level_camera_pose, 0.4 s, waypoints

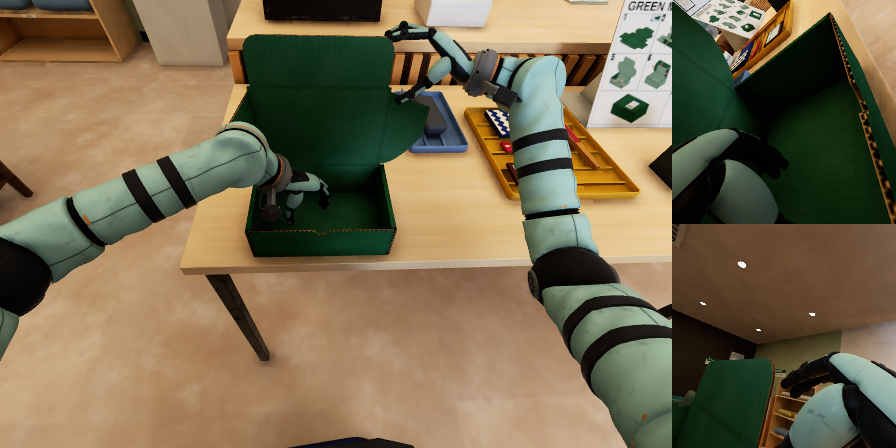R 98 228 480, -89 45 -2, -38 -73 57, 75, tips 13 -4 105, 18 83 105, 3 83 105. L -42 459 381, -1 100 -1, -81 -1 -59, 62, tips 13 -2 105, 17 -77 105, 4 -77 106. Base. Head -8 39. Camera 1274, 2 79 61, 100 -3 0
R525557370411545498462427557075t500500500i500500500m500500500 L490615345499600499419499441062t500500500i500500500m500500500 B500500500 E500500

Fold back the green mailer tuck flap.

R517557369410544500461421548072t500502500m500499500 L489622345500600500419500441062
